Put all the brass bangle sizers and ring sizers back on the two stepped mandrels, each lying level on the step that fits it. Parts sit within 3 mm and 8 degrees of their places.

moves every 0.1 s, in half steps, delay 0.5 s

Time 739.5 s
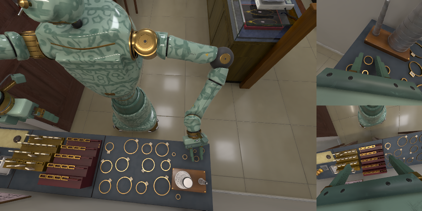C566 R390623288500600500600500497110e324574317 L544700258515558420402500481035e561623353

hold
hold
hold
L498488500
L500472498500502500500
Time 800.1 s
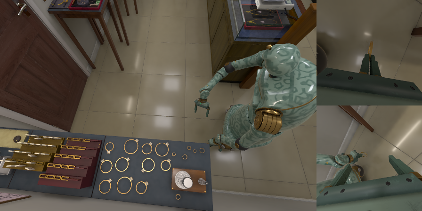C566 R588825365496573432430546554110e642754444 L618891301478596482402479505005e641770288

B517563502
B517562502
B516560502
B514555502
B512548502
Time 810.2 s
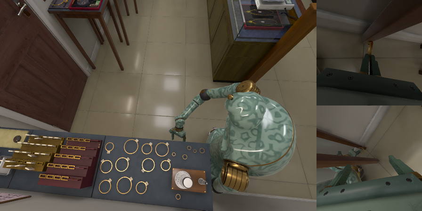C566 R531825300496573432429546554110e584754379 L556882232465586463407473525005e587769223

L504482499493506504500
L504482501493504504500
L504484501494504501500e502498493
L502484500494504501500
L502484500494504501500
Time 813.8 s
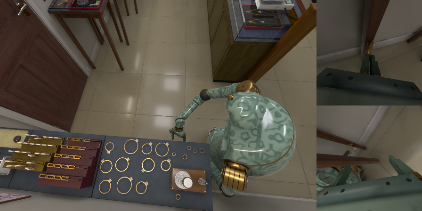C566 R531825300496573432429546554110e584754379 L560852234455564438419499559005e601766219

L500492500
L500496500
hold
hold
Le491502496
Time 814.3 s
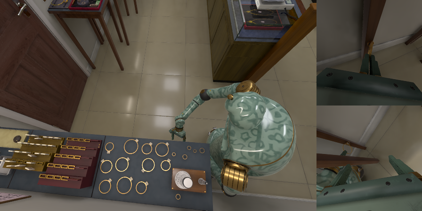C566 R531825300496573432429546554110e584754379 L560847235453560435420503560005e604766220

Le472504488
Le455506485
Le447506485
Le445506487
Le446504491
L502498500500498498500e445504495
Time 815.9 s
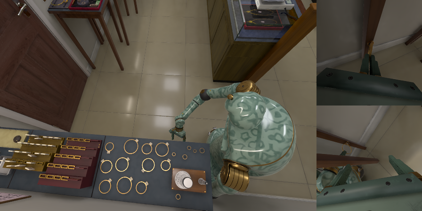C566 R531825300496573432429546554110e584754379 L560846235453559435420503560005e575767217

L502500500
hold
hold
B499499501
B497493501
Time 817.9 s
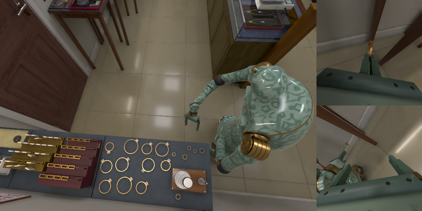C566 R566825336496573432429546554110e619754415 L595847270453559434420503560005e604767254

B490478500
B494487500
hold
hold
hold
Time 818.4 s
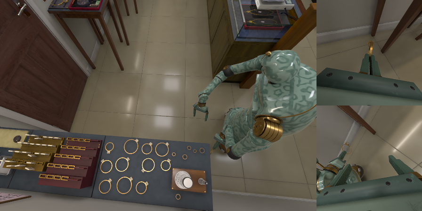C566 R586825357496573432429546554110e639754436 L615846291453559434420503561005e624767275

hold
R509500510 L491492498499502502500
R519504524502502500500 L478484495495506505500
R533508541504506499500 L463472493492510508500
R544510553504508499500 L452462491490514511500
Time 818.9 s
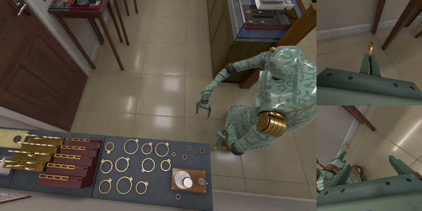C566 R591825362496573432430546554110e644754441 L620847296453559435421503561005e629767280

R550512559504508499500 L446458491490516511500
R553512561504508499500 L443456494489518513500
R557514562506508499500 L441454496489520513500
R558514559506506499500 L444452500491520513500
R562514557505506497500 L445452504491520513500
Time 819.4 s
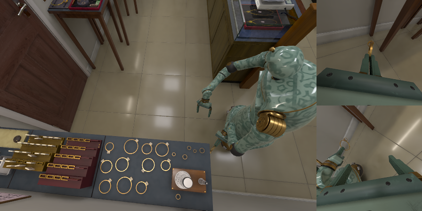C566 R595826367495574433431545556110e648754445 L616843295448555435423503564005e628766278

R561514555504508499500 L446452506491522513500
R563516554506508499500 L446452507493524512500e482484478
R563516552506508499500 L447452511493524514500e487484474
R566518549506508499500 L450452515493526514500e486484477
R568520547506510499500 L451450519495526514500e478480479
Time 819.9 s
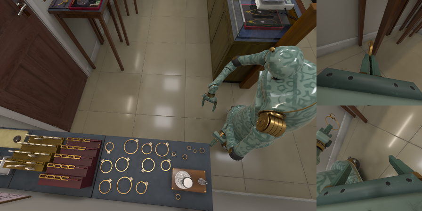C566 R609830383491578438435543563110e662752459 L601831294433543440434502576005e623763271

R569518544506510499500 L454448522495528514500e468476481
R571518544506508499500 L457450525495528514500
R572520541505508497500 L459450527497528513500
R571520538506508499500 L464448528497530513500
R572520533504508499500 L467448531497530513500
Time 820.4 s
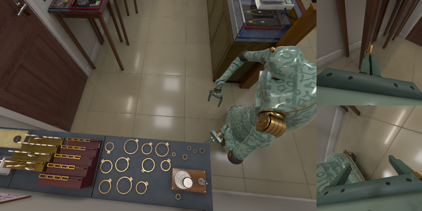C566 R626834398487581443441540570110e678748469 L586819296417531454452501588005e619759265

R574520533506508499500 L472450534499530513500
R578522530506510499500 L476450535499532513500
R577522526506508499500 L480450534501532510500
R568520524506508499500 L485450537501530510500
R560516518504506499500 L489450538501530512500
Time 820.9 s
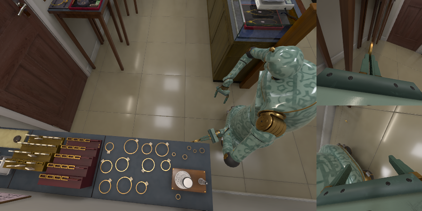C566 R645840410484584448448537577110e692743473 L575805303404519477477500597005e608751261

R545512513504504499500 L495452536503532512500e472466495
R527508508 L499452535502532510500e479464489
R511502503500502500500 L503452536502532510500e482466488
R504500501 L507452537502532510500e482466488
L513454536504532507500e484466486
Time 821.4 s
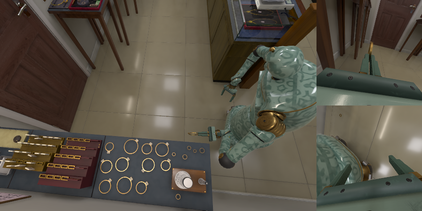C566 R665846417481587454455534582110e705739474 L569791313401509505505500600005e597742260

L517454533504532507500e488466485
L520454532504532507500e491464482
L524454529504532507500e495464481
L529454526506532507500e499466480
L531456525506532507500e502466477
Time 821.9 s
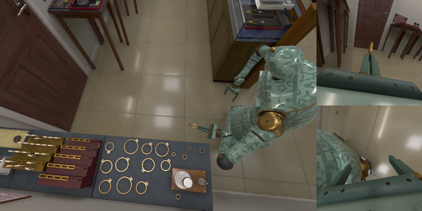C566 R671847419480587455457533584110e708738473 L569779323406500534534500594005e590732257

L535456524506534507500e506466474
L538456521505532505500e510468473
L537460517505530503500e513470472
L532466512505526503500e516474473
L524476506503518503500e514484482
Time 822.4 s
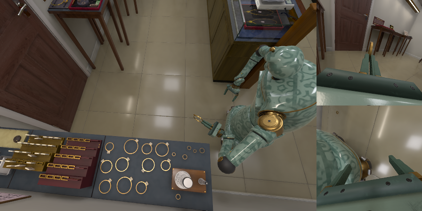C566 R671847419480587455457533584110e708738473 L574768330419494558558500582005e589723252

L516484504502512501500e511490487
L507492502e506494492
hold
hold
hold
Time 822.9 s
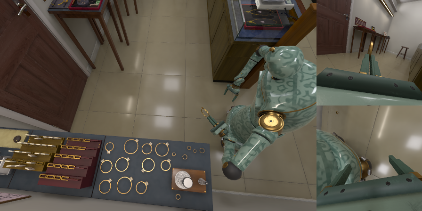C566 R671847419480587455457533584110e708739473 L584756336440487579580500560005e592715245

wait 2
R500496500 L502494500500500502500e509500496
R498488500e507490496 L502486500e519494487
R498478500e513482493 L502476500e527484483
R500470500e515474492 L502468500e527476485
R498464500502500501500e515468492 L501462498e528468487
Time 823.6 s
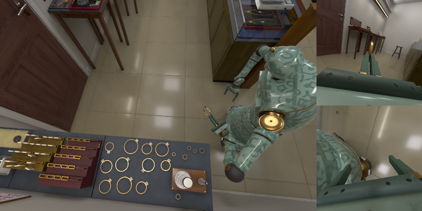C566 R671847419480587455457533584110e708738473 L586754337445486582583500556005e593713243

R500458500e515462492 L501456498e528464487
R500450500e517458494 L502450500500500502500e529460484
R500452500e515458494 L500452500e526460489
R500456498e511460493 L500454500e523460492
R500456498e511460493 L502454500e521460493
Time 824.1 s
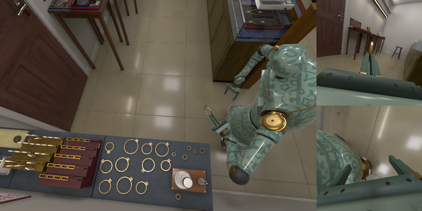C566 R671843420480587455457533584110e710735472 L586750337445486582583500556005e598710240

R500456500e511460493 L502456500e519460493
R500458500e509460494 L500456500e517460494
R500460500e507462494 L500460500e517462496
R500458500e509460494 L502460500e517462496
R500456500e509458494 L502456500e517460496
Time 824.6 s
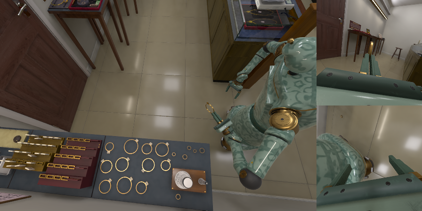C566 R670831420479587456456532584110e714724470 L586737337445485582583501556005e605699237

R502458500e509460494 L502456500e516460496
R502460500e507462494 L500460500e516462496
R502458500e509460494 L500458500e516462496
R500458500e509460494 L502458500e516462496
R500460500e506462492 L502460500e516464496
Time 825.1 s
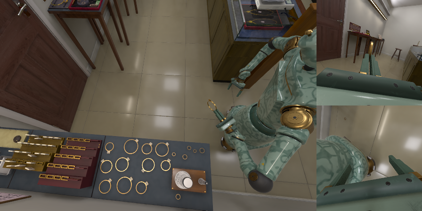C566 R670819420479587456457532584110e717713469 L586726337445485582583501556005e610689235

R500458500e507460494 L500458500e516462496
R500458500e507460494 L500458500e514460497
R502458500e509460494 L502456500e514462497
R502460500e509462494 L500460500e516464496
R502458500e507460494 L500460500e516464496
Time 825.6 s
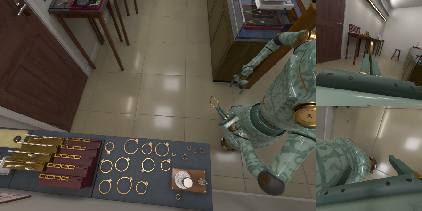C566 R670809420479587456457532584110e719702467 L586715337445485582583501556005e614678234

R502458500e507460494 L502458500e514462497
R500460500e506462492 L502460500e514464498
R500460500e506462492 L500460500e514464498
R500456500e507460494 L500456500e514462497
R502456500e507460494 L500456500500500498500e516462496
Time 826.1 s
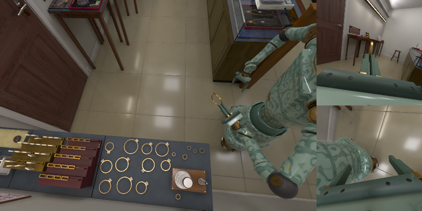C566 R670797420479587456456532584110e721692465 L586703337445485582583501556005e618668234

R502460500e506462492 L500462500e514464497
R502460500e504462493 L500460498e514464498
R502458500e505460495 L500458500e516466496
R502460500e504462493 L502460500e516468498
R502468500500500498500e503468487 L502468500e515472500
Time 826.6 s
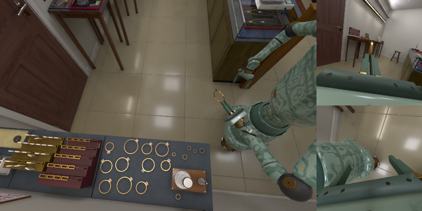C566 R671785420479587456457532584110e723681464 L586692337445485582583501556005e622658233

R502476500e501476487 L500476500e515478500
R502484500e502484491 L500484500e512490499
R500492500 Le510498498
hold
L500498500
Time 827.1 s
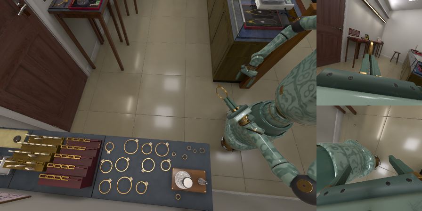C566 R671775420479587456457532584110e724670462 L586681337445486582583500556005e626649232

R500496500
hold
hold
Le509506496
Le523516492
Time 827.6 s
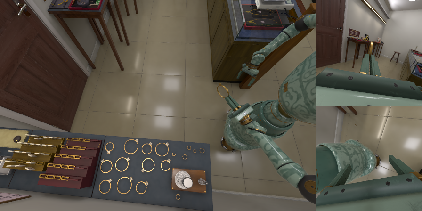C566 R671771419480587456457533584110e725667460 L586678337445486582583500556005e629646232

Le529522493
Le531524492
R500500500 L500498500e533526494
Le534526496
Le534526497
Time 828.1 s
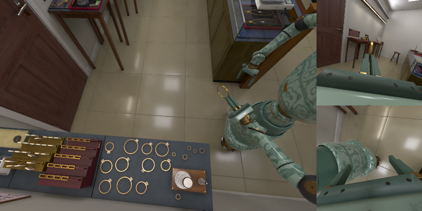C566 R671771419480587456457533584110e725667460 L586678337445486582583500556005e629647232

Le537528499
Le539530500
R495498497 L500508498500498498500e533526502
R487494491498498500500 L497524495495496495500e521518503
R475490484496496501500 L494546491487494491500e515512502
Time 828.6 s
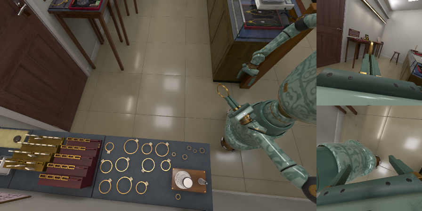C566 R671771419480587456457533584110e725667460 L586678337445486582583500556005e638653231

R463486476496494501500 L490572486480492486500e517516504
R453482471496494501500 L491590482477490483500e522520507
R448480468496492501500 L494600477475488482500e529524509
R446480466494492501500 L497602472474486480500e534526510
R448482466494492501500 L502604467474486478500
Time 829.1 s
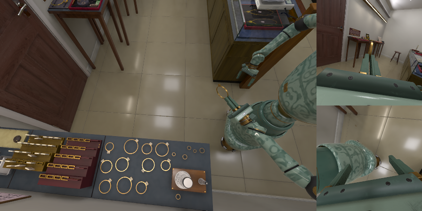C566 R670771419480587455456533584110e724667460 L585680337443488582582500557005e646660231

R448480466496492501500 L505604464476488477500
R447480468496492501500 L509602461476488477500
R447480468494492501500 L512600458476488477500
R448480466494492501500 L515600455476488477500
R448482466494492501500 L521596453478488477500
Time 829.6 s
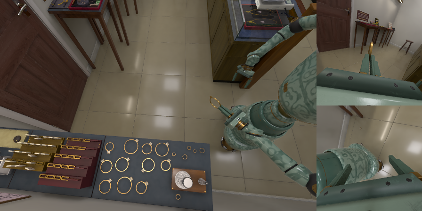C566 R658766411482585450451536579110e716670458 L583704331436514575576500565005e652666233

R448482466494492501500 L527594452477486475500
R448480468496494501500 L531592451477488475500
R448480468496494501500 L535592450479488474500
R447480468494492501500 L539588449481488474500
R447480468494492501500 L542586448480488472500
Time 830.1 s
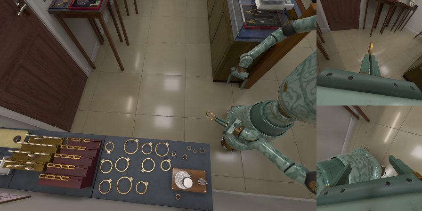C566 R644761402486582445445539574110e705672454 L586732321434544561568500573005e653668235

R448480466496492501500 L547584449480488472500
R448480466497492503500 L551582448480488472500
R447480468495492503500 L555578449482488471500
R448482468494492501500 L558574450482488471500
R448480466496494501500 L563572449482488471500
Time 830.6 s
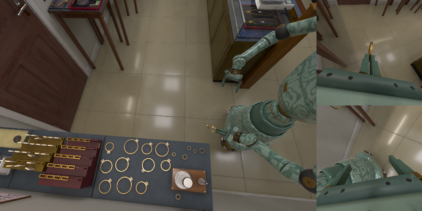C566 R629756392489579440439542567110e692674448 L594757308441569543559500581005e650669237

R448480468496494501500 L567568448482488471500
R451482469496492501500 L570566451484488471500
R456484472496494501500 L573564453486488470500
R465486478496496501500 L577560456486488469500
R478490487 L580556457486488469500
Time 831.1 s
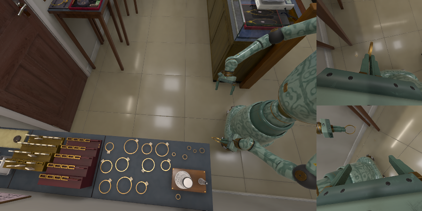C566 R615751383493576436434545560110e679673439 L608779294458588524549499587005e648672242

R488496493500498502500 L582552457486488469500
R495498497 L585548460488490468500
R500498500500500500500 L578540466488490470500
R500500502 L562528474490492478500e499520552
L548520477493494481500e507518544
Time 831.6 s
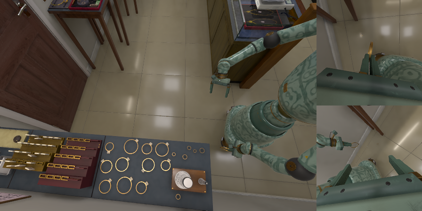C566 R603747375496574432430547555110e667670428 L627798281482598508539499592005e646677250

L537516482494494485500e515516533
L525512492496496491500e518514522
L517506496499498494500e515508511
Le505504503
hold
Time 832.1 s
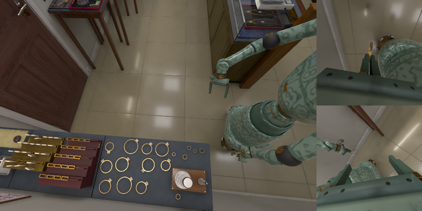C566 R601746375496574432430546554110e665670426 L648810271508600498530500596005e645683263

hold
hold
R500502500 L502502500
R500510500e499510502 L502510500e505510495
R502518500e498522509 L502518500e502520491
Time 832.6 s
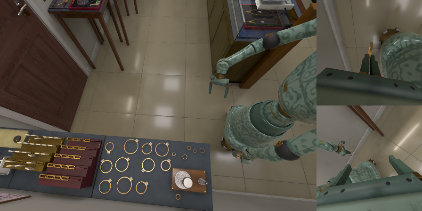C566 R601746375496573432430546554110e665670425 L654812269517598496527500596005e648686269

R502528500e500530515 L500526500e500528492
R500534502e498536515 L500534500e498534492
R500540500e496544516 L502542500e500542498
R500548500e495548512 L502548500e506548507
R500552500e493548506 L500550500500500498500e510552516
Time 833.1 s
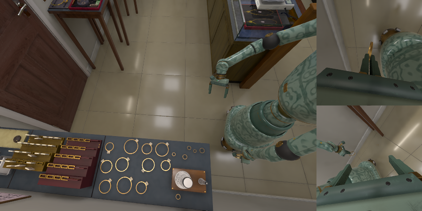C566 R601747374496573432430546554110e665670425 L654813269517598496527500596005e649687268

R502548500500500498500e494546510 L500548500e505548513
R502542500e496546516 L502542500e494544501
R502540500e497546519 L502540500e489540497
R500540500e496546517 L500540498e489540499
R500538500e497544519 L500538500e488540495
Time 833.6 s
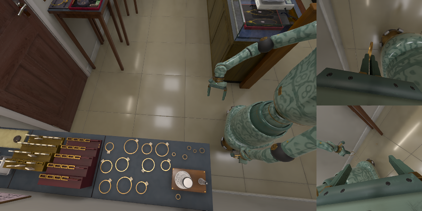C566 R602758374496574432430546554110e664681429 L655823269517598496527500596005e649697268

R500538500e496544517 L500540500e489540497
R502542500e496546516 L500544500e490544502
R500542500e496546517 L500540500e489542499
R500538500e496546517 L500538500e486538495
R500540498e496546516 L500540500e488542501
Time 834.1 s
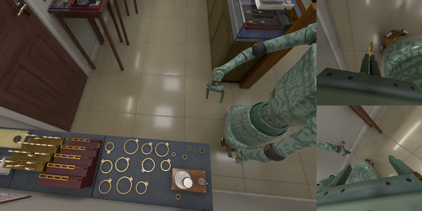C566 R602769374497573432430547554110e663693432 L655834269518598495527500596005e648709269

R502540500e494546516 L502542500e490542501
R502542501e494546516 L502542500e491544504
R502540500e494546516 L500540500e492542502
R500538498498500500500e494544516 L500538500e491540498
R500536500e494544516 L500538500e490540494
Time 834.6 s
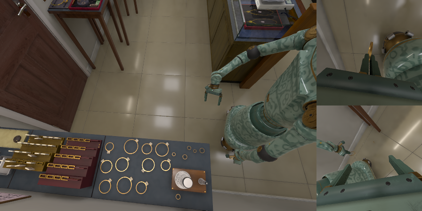C566 R602781374497574432430547554110e662705437 L655846269518598495527500596005e645720268

R500538500e494546516 L500540500e492542500
R502538500e494546516 L500538498e493540496
R502540500e494544516 L500540498e491540498
R500540500e493546514 L500540500e492542500
R500538500e493546514 L499540502e494542500
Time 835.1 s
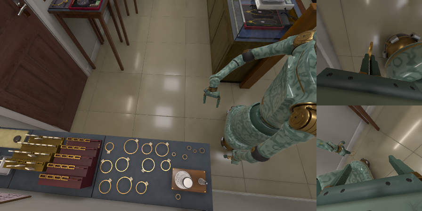C566 R602793374497573432430547554110e660718441 L655858269518598495527500596005e643731269

R500540500e493544514 L500540500e494542501
R500538500e493544514 L500540500e494540500
R500538500e493546514 L498542500e492542502
R500538500e493546514 L498540499e492542500
R500540500e493544514 L498540500e494542500
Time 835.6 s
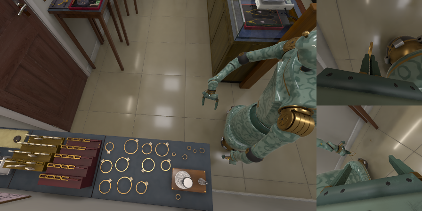C566 R602803374497573432430547554110e658730445 L655869269518598495527500596005e640742268

R500538500e493544514 L498540500e493540498
R498532500e492544518 L498534500e491536490
R498524500e492538518 L496528501e491530482
R500516500500500502500e495526514 L496520501500500502500e493522489
R500508500e500514506 L499512502e496512499
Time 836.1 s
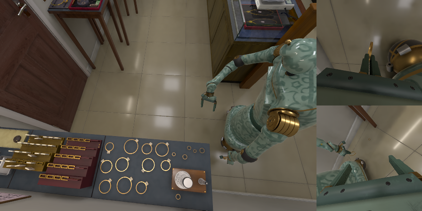C566 R602814374497573432430547554110e657742449 L655880269518598495527500596005e638754268

Le497504505
L500500500
R500500500
hold
hold
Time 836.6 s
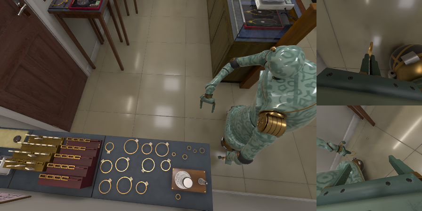C566 R602822375497573432430547554110e655752454 L654888269517598495527500596005e636762266

hold
B501500501
B504500501
B506500502
B508501503
B509501504
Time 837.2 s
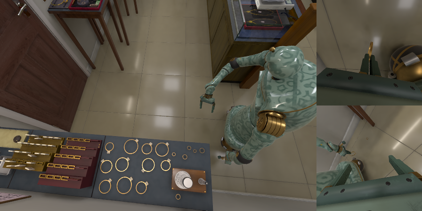C566 R601822375496573432430546554110e655753454 L654889269517598495527500596005e636763266

B511501505
B513501506
B516501506
B517501506
B518501507
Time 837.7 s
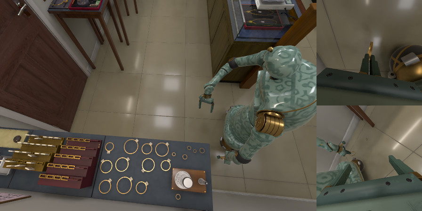C566 R598822375497573432429546553110e652753454 L652889269517598495526500597005e634763267

B520502508
B521502509
B522502509
B523502509
B525502510
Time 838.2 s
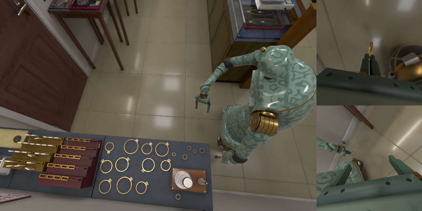C566 R590822374498573432428546552110e642753455 L646889270517598496524500597005e628763267

B526502510
B526502510
B526502511
B526502511
B527502511
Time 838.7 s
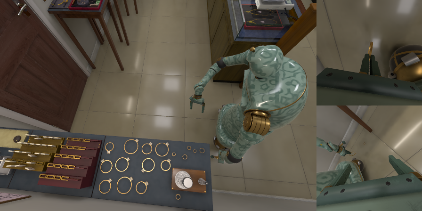C566 R579822374500573432427546550110e628753456 L638889271517598496521500598005e620763268

B527502510
B526502511
B526502511
B525502510
B525502510
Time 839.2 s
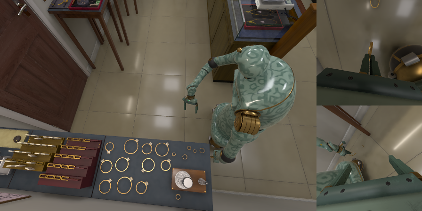C566 R563822372503573432424546546110e609753456 L626889273517598497517500599005e609763268

B524502510
B523502509
B522502508
B521502508
B520501508
